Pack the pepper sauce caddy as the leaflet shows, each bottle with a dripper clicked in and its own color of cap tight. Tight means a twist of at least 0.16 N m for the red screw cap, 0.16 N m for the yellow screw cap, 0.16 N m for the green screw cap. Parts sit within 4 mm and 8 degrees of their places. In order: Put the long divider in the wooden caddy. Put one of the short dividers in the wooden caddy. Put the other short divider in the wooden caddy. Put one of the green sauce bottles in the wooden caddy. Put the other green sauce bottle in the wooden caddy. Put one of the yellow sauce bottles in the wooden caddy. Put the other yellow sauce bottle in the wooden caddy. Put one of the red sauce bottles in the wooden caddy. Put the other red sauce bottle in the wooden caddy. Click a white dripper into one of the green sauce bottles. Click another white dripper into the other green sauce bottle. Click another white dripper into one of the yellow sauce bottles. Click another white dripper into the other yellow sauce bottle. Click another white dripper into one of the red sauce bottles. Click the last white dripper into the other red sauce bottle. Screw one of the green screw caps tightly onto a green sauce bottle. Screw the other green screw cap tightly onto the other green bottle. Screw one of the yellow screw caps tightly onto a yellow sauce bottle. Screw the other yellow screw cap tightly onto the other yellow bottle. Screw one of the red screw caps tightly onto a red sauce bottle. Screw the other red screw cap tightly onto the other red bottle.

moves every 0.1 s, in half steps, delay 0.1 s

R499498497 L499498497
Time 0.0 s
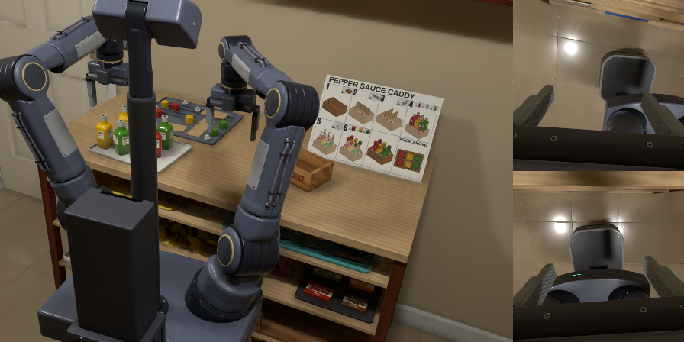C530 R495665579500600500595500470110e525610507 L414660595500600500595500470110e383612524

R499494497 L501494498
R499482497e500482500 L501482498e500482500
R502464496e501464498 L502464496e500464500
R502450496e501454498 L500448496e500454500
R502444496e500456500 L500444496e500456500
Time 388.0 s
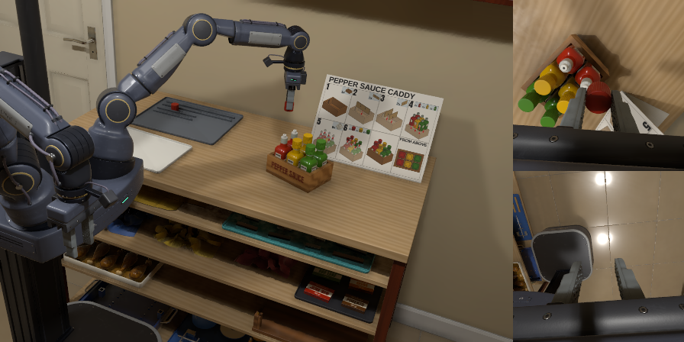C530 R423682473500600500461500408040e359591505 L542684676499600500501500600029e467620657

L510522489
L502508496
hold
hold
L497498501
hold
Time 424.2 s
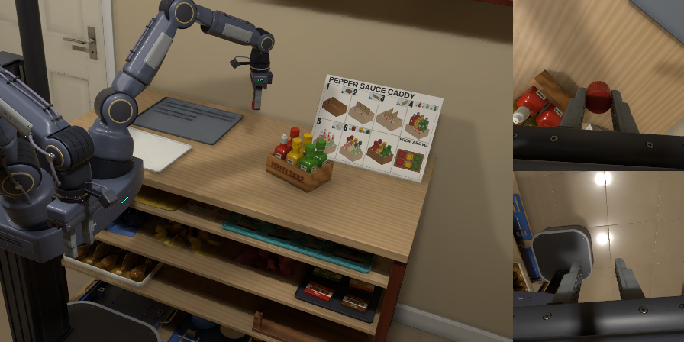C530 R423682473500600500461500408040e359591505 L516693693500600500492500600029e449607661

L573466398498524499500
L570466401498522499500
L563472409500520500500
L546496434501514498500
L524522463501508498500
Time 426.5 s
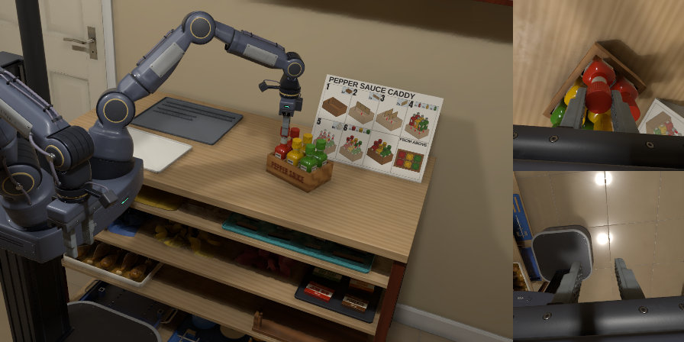C530 R423682473500600500461500408040e359591505 L538702662500600500516500599029e464616653

L498518499
L498510499
hold
hold
L498502499500546500500
L498502499500590500500
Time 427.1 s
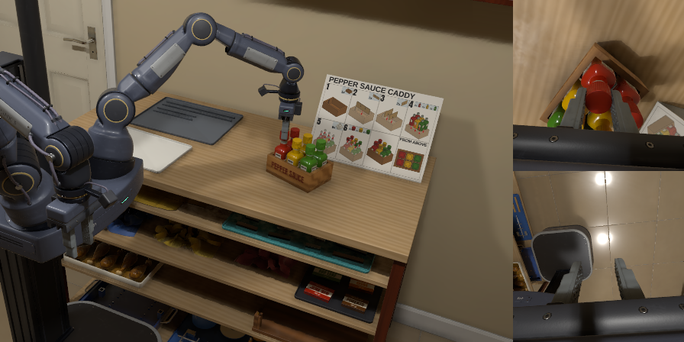C530 R423682473500600500461500408040e359591505 L538705662500600500516500599029e465617654

L498502499500614500500
L496502500500612500500
L496502500500616500500e494510524
L496502500500616500500
L497502501500614500500
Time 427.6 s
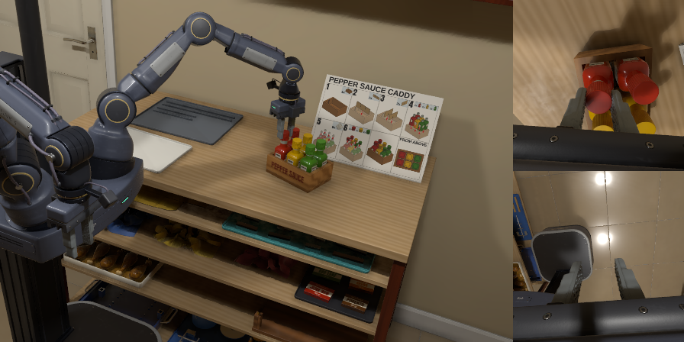C530 R423682473500600500461500408040e359591505 L538705662500600500588500548029e464618658

L497502501500616500500
L497502501500616500500
L497502501500616500500e497512523
L497502501500614500500
L497502501500614500500
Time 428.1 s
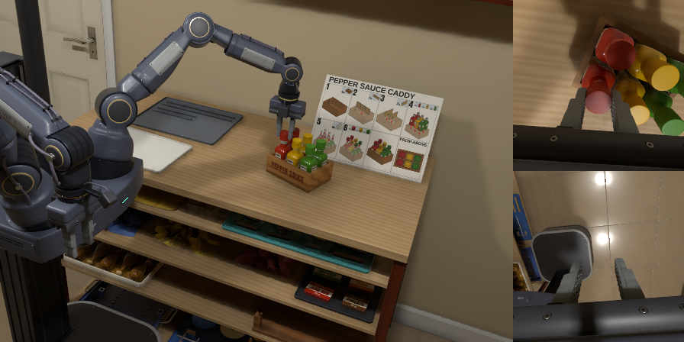C530 R423682473500600500461500408040e359591505 L538705662500600500588500452029e463621663

L497502501500614500500
L497502501500616500500
L497502501500614500500e498518521
L497502501500616500500
L497502501500614500500
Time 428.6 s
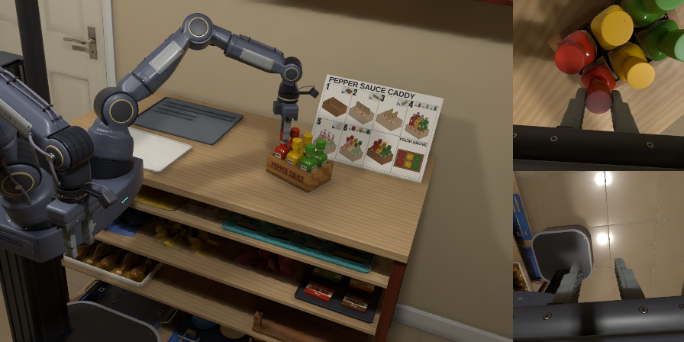C530 R423682473500600500461500408040e359591505 L538705662500600500506500400029e463623667

L497502501500614500500
L497502501500614500500
L497502501500614500500e500518518
L499502502500616500500
L499502502500612500500
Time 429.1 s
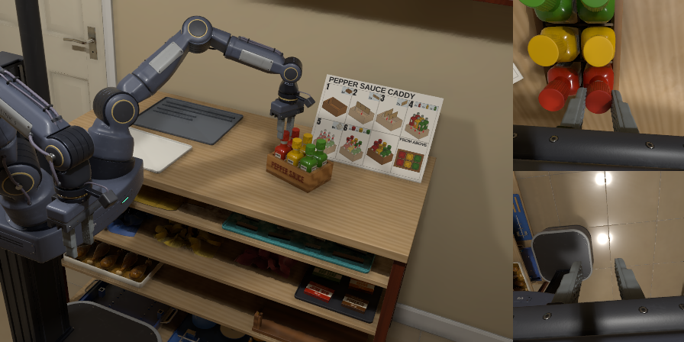C530 R423682473500600500461500408040e359591505 L538706662500600499418500442029e462627671

L498502499501612498500e501518516
L498502499501616498500
L498502499500614500500
L500502500500614500500
L498502499500616500500e499520515
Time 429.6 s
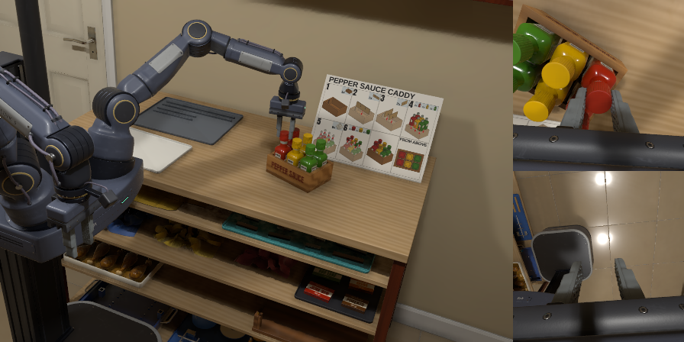C530 R423682473500600500461500408040e359591505 L538706662500600500407500537029e462631675

L498502499501614498500
L498502499501614498500
L497502501500608500500
L497502501500570500500
hold
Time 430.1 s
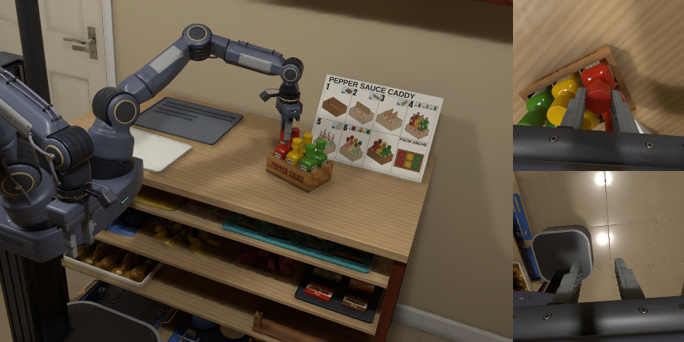C530 R423682473500600500461500408040e359591505 L538706662500600500481500598029e462635678

hold
hold
L498498499
hold
hold
L497498501
L497498501500500500510
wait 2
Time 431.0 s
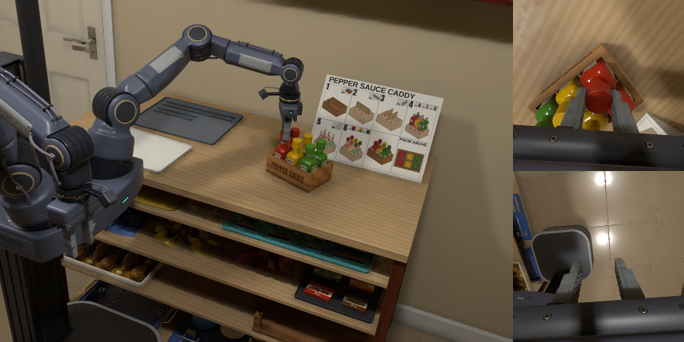C530 R423682473500600500461500408040e359591505 L538706662500600500493500600029e462635678

hold
hold
hold
L498498499500484500500
L497500501500442500500
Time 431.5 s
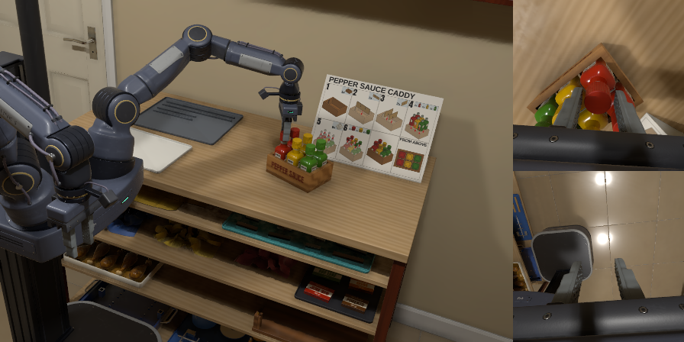C530 R423682473500600500461500408040e359591505 L538706662500600500493500600039e462635678

L497500501501406498500
L496498500501392498500
L497498501500388500500e500488491
L497498501498384499500
L498498499498384499500
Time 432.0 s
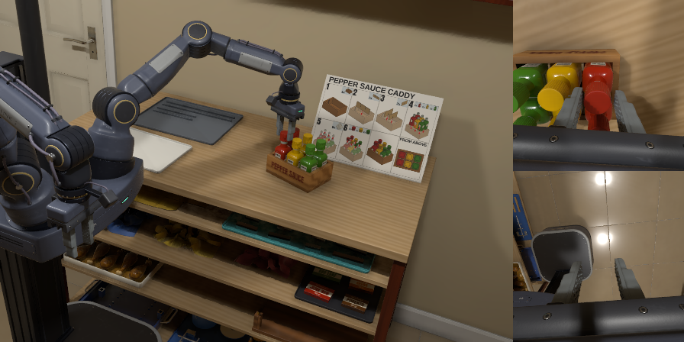C530 R423682473500600500461500408040e359591505 L538706662500600500427500568039e462632675

L496496498500386500500
L496496500500386500500e502488488
L496498498500388500500
L496498500500386500500
L496496498500388500500
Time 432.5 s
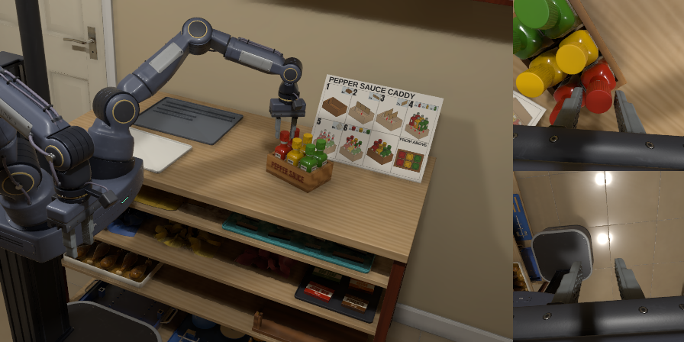C530 R423682473500600500461500408040e359591505 L538706662500600500404500472039e462628672

L498498499500388500500
L498498499500386500500e505492487
L497498501500386500500
L496498498500388500500
L496498498500388500500
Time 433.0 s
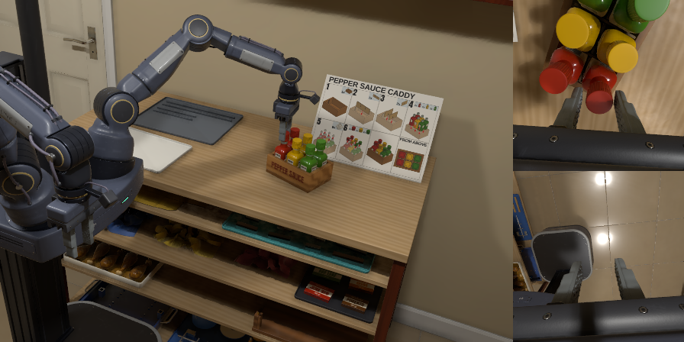C530 R423682473500600500461500408040e359591505 L538706662500600500472500404039e463624668

L498498499500388500500
L498498499500388500500e502492488
L498498499498386499500
L498498499498388499500
L498498499500386500500
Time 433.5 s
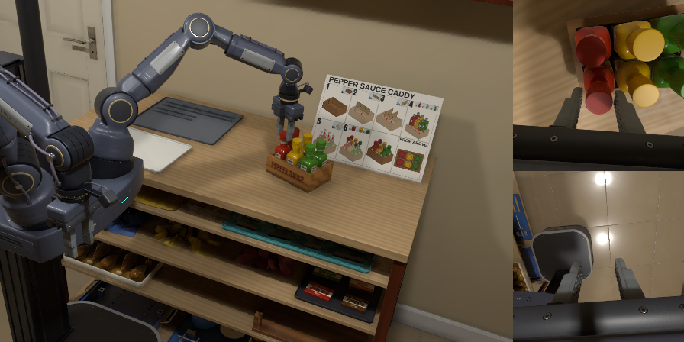C530 R423682473500600500461500408040e359591505 L538706662500600500566500424039e463621664

L498498499500388500500
L498498499500388500500
L498498499500390500500e503496486
L500498500500388500500
L499498502500388500500
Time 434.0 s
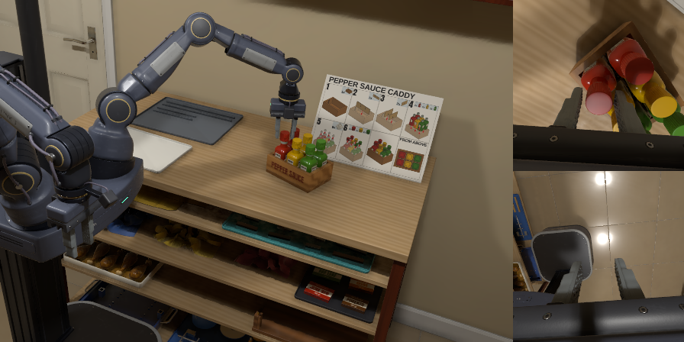C530 R423682473500600500461500408040e359591505 L538706662500600499599500515039e465619659

L498496499500388500500
L497498501500388500461
L497498501500386500500e504494484
L497498501500402500500
L497498501502442501500
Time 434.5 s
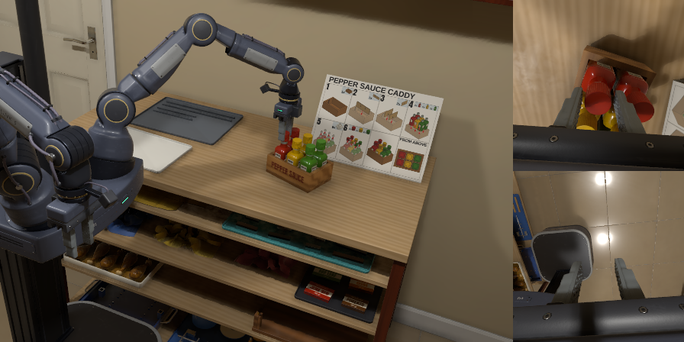C530 R423682473500600500461500408040e359591505 L538706662500600499541501591039e466617654

hold
hold
hold
hold
hold
L497498501500544500500
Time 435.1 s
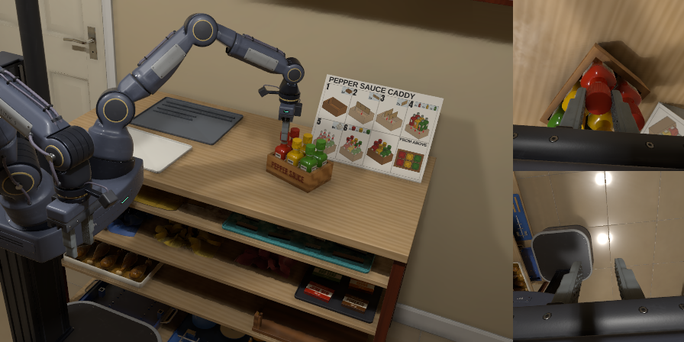C530 R423682473500600500461500408040e359591505 L538706662500600500516500599030e466617653

L498498499500590500500
L498500499500610500500
L496500498500612500500e494508524
L496500500500612500500
L496500500500614500500
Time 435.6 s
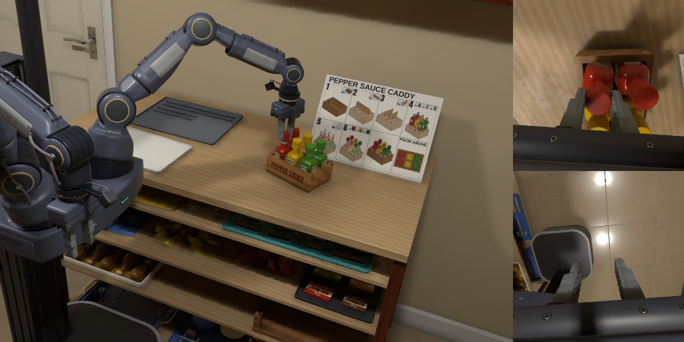C530 R423682473500600500461500408040e359591505 L538706662500600500582500557030e465618656

L496500500500614500500
L496500498500614500500
L496500500500614500500
L494500499500612500500e496512521
L494500499500610500500
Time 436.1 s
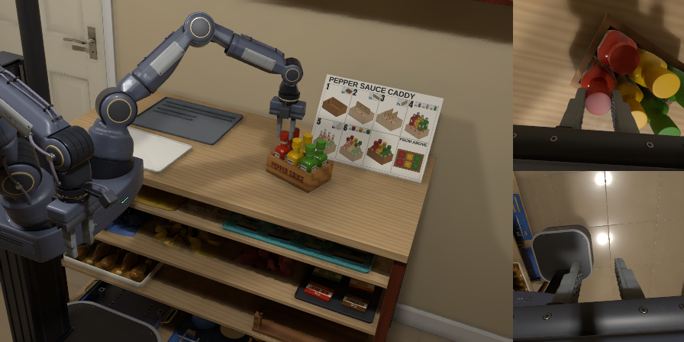C530 R423682473500600500461500408040e359591505 L538706662501600500592499461030e464620661

L494500499501612503500
L496500500501614503500
L496500500499612502500e498516521
L496500500500614500500
L495500502500610500500
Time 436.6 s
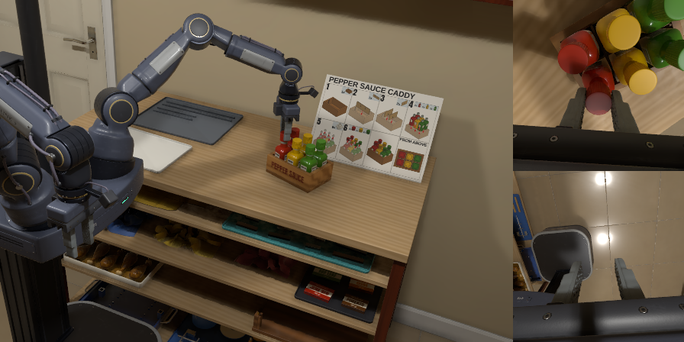C530 R423682473500600500461500408040e359591505 L538706662501600500517499401030e463623666

L495500502502612501500
L495500502502614501500e500518518
L495500502502612501500
L495500502502612501500
L496500503502612501500
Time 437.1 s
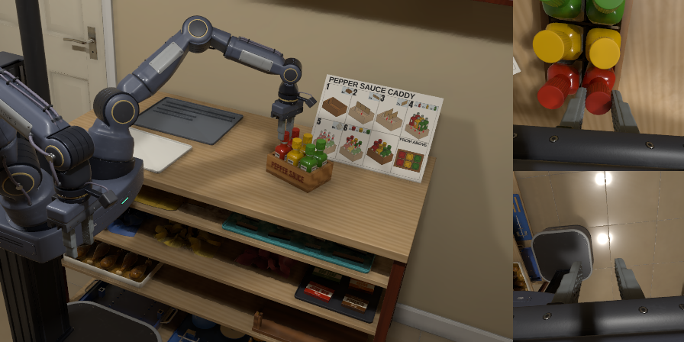C530 R423682473500600500461500408040e359591505 L538706662501600499426500433030e462626670

L496500503502614501500
L497500501502612501500e502520517
L497500501502612501500
L497500501502614501500
L497500501502614501500
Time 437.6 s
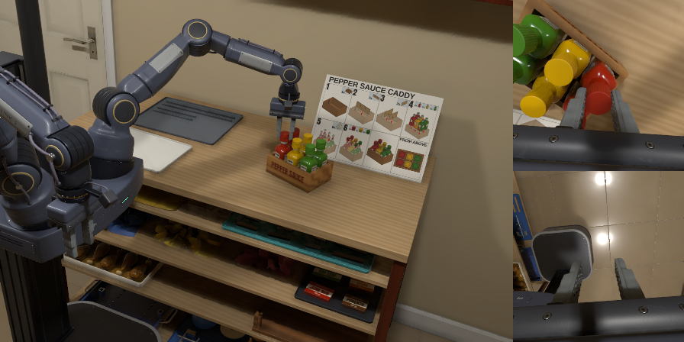C530 R423682473500600500461500408040e359591505 L538706662501600499404501526030e462630674

L497500501502614501500e502522514
L497500501500612500500
L497500501500614500500
L497500501500604500500
L498500499502568501500
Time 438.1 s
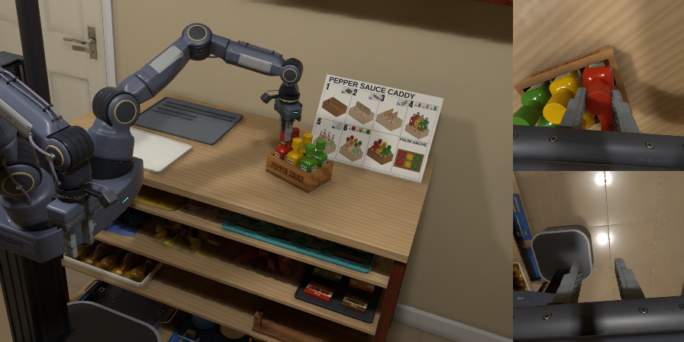C530 R423682473500600500461500408040e359591505 L538707662500600499470501596030e462634677

hold
hold
L497498501500500500500
hold
hold
L497498501500500500510
L497498501500500500509
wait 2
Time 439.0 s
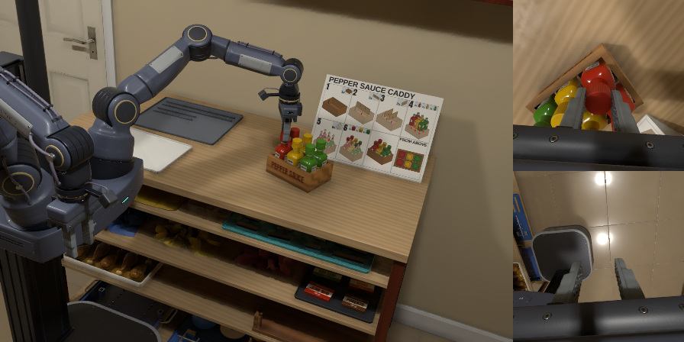C530 R423682473500600500461500408040e359591505 L538707662500600499491501600030e462635678

hold
hold
L498498499500492500500
L498498499500456500500
L498498499500416500500e501492494
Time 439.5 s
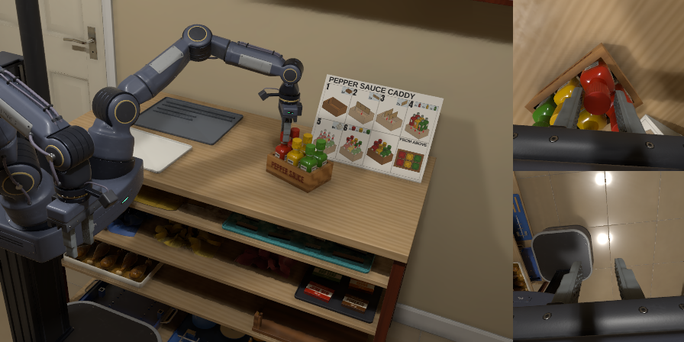C530 R423682473500600500461500408040e359591505 L538707662500600499489500599039e462635678

L496498498500394500500
L496498500500388500500
L497498501500386500500
L497498501500386500500e501488489
L498498499500386500500
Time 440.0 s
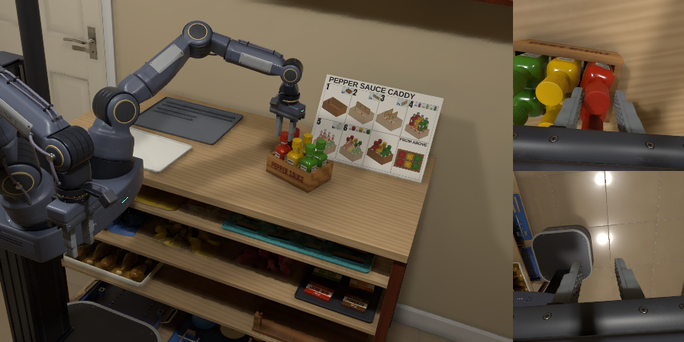C530 R423682473500600500461500408040e359591505 L538707662500600499416500555039e462631675

L496498500500388500500
L496496498500386500500
L496498498500388500500e502488488
L496498500500388500500
L497498501500388500500
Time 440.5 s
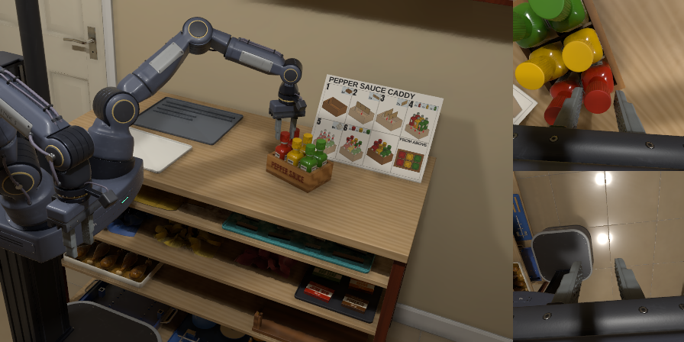C530 R423682473500600500461500408040e359591505 L538707662500600499409500458039e462628672

L498496499500386500500
L496498498500388500500
L496498498500388500500e503492486
L498498499500390500500
L498498499500386500500
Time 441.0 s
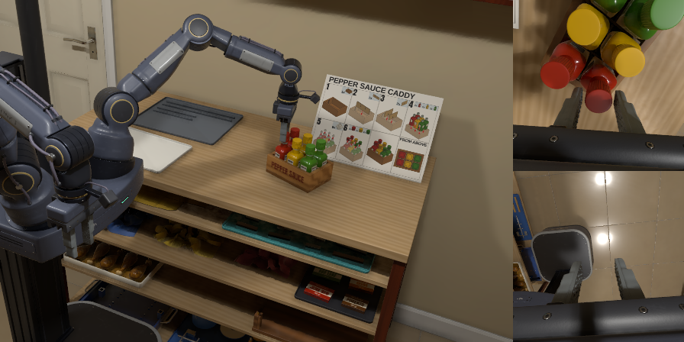C530 R423682473500600500461500408040e359591505 L538707662500600500486500401039e463624667

L498498499500388500500
L496498498500386500500
L498498499500388500500e504494488
L498498499500388500500
L497498501500388500500
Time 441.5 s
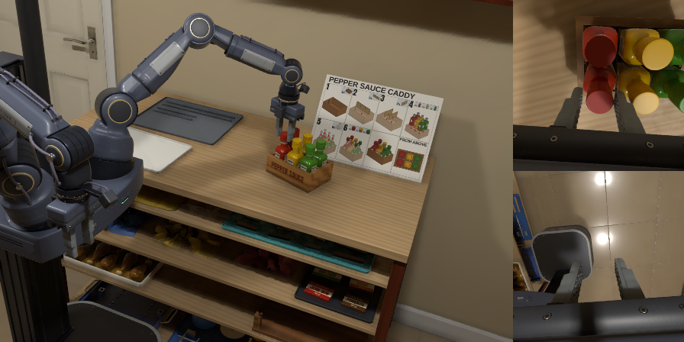C530 R423682473500600500461500408040e359591505 L538707662500600500577500436039e464621663

L498496499498386499500
L498496499501386498500
L500498500500386500500
L498500499500386500500e506496485
L497500501500386500500
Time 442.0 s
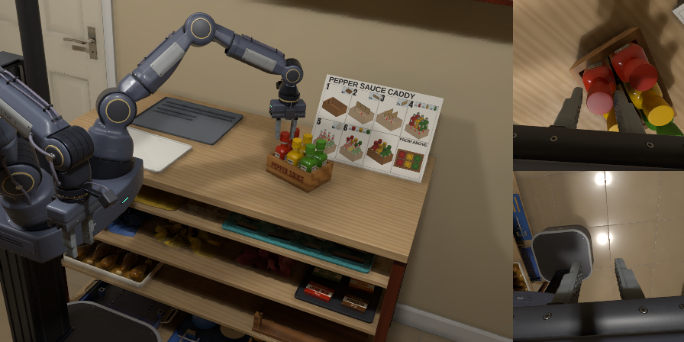C530 R423682473500600500461500408040e359591505 L538706662500600500595500530039e465619658

L497498501500386500461
L500496500500390500500
L499498502501394498500
L498498499501434498500
L498498499500474500500
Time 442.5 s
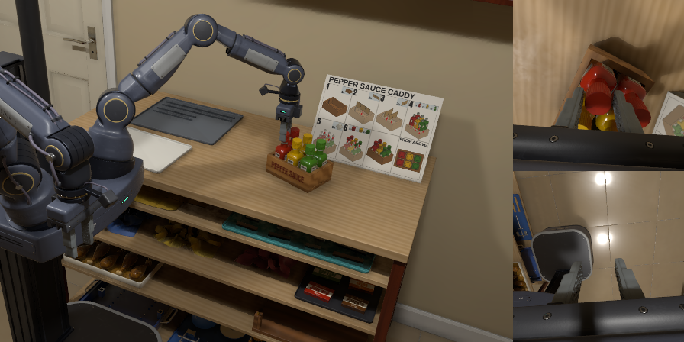C530 R423682473500600500461500408040e359591505 L538707662500600500527500596030e466617653

hold
L497498501500500500500
hold
hold
L497498501500546500500
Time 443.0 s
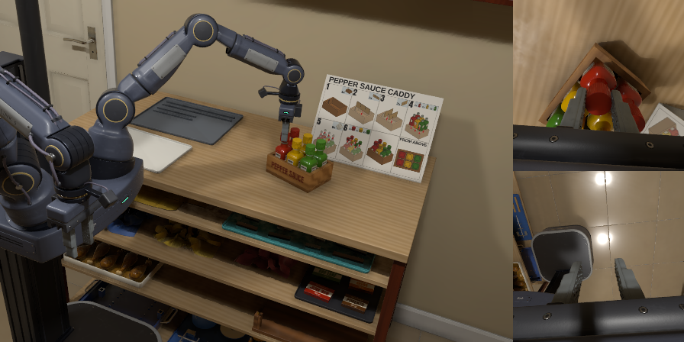C530 R423682473500600500461500408040e359591505 L538707662500600500516500599029e466617652

L498498499500592500500e495508522
L498498499500614500500
L496498498500614500500
L496498498500616500500
L496498498500614500500
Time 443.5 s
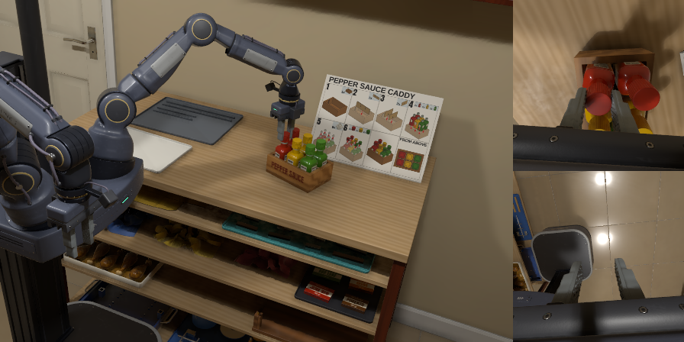C530 R423682473500600500461500408040e359591505 L538707662500600500583500556029e465618656

L496498498500616500500
L495498497500618500500e496512525
L495498497499618502500
L494498499499616502500
L494500499499616502500
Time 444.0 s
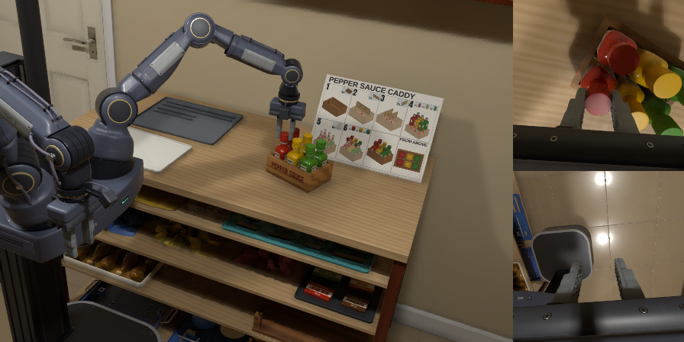C530 R423682473500600500461500408040e359591505 L538707662500600500591500458029e464620662

L494500499499616502500
L494500499499614502500
L494500499499618502500e498516521
L494500499500618500500
L493500501502616501500
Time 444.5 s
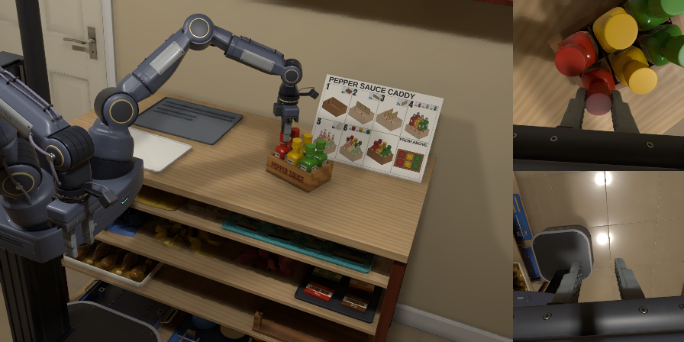C530 R423682473500600500461500408040e359591505 L538707662501600500510500401029e463623666

L495500502501616503500
L495500502501616503500e501520519
L495500502501616503500
L495500502502614501500
L496500503502616501500
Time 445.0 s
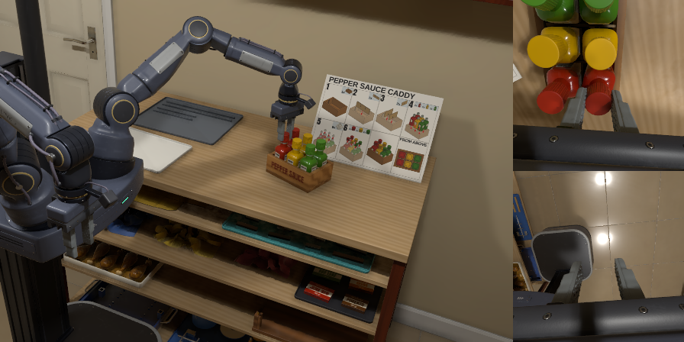C530 R423682473500600500461500408040e359591505 L538707662501600500420500440029e462627671

L496500503502614501500e500520518
L496500503502614501500
L497500501502616501500
L497500501502616501500
L497500501502614501500e502520513
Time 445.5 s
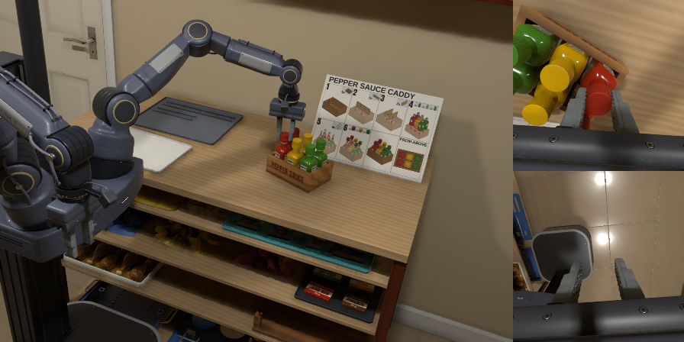C530 R423682473500600500461500408040e359591505 L538707662501600500407501538029e462631674

L497498501500616500500
L497498501500614500500
L497498501502600501500
L498498499502578501500
L498498499500546500500
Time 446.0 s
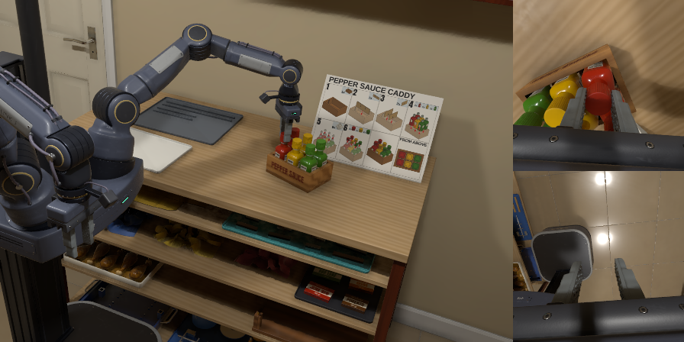C530 R423682473500600500461500408040e359591505 L538707662500600500477500597029e462634677

L497498501500518500500
hold
hold
L498498499502500501510
hold
hold
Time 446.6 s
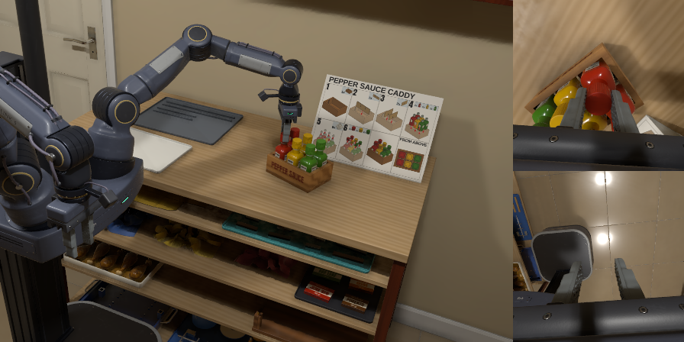C530 R423682473500600500461500408040e359591505 L538707662500600500490500600029e462635678

hold
L498498499500492500500e501506503
L497498501500456500500
L497498501500416500500
L498496499500394500500
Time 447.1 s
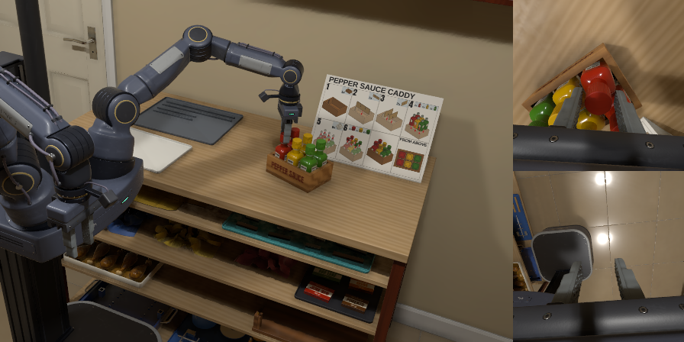C530 R423682473500600500461500408040e359591505 L538708662500600500479500598039e462635678

L496498498498388499500e500486491
L496498500501388498500
L496498503501388498500
L498496499500388500500e502488488
L496498500500388500500
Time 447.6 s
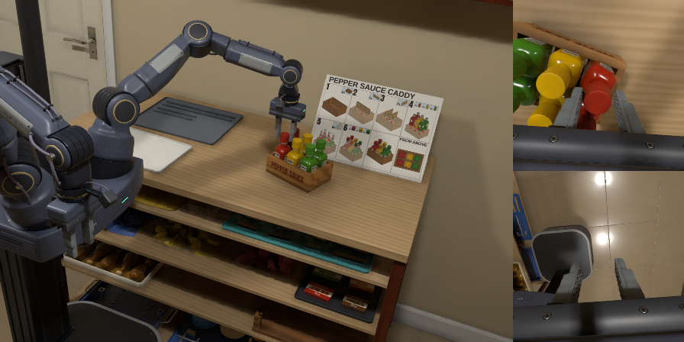C530 R423682473500600500461500408040e359591505 L538707662500600500407500537039e462631674

L496498498500388500500
L496498498500388500461
L496498498498386499500
L498498499500396500500e501492489
L497498501500434500500
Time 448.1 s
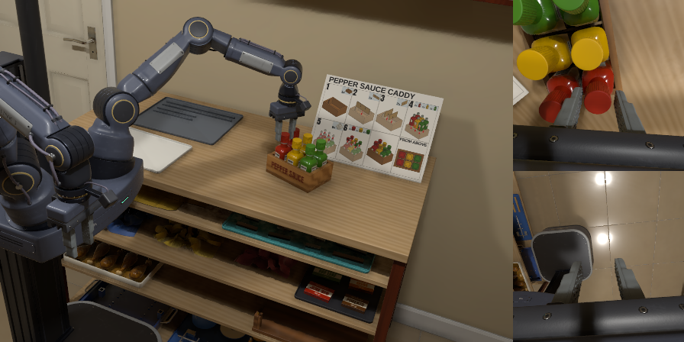C530 R423682473500600500461500408040e359591505 L538707662500600500419500442039e463627671

hold
L497498501500496500500
hold
hold
L498500499500528500500
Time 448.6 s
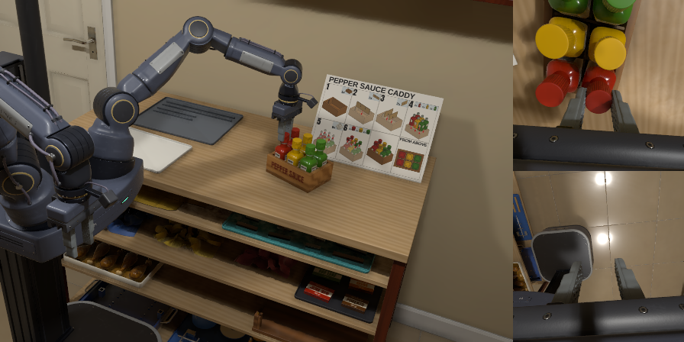C530 R423682473500600500461500408040e359591505 L538707662500600500439500421029e463626670

L498500499500556500500
L498500499500570500500
L498500499500570500500
L497500501500568500500
L496500500500568500500
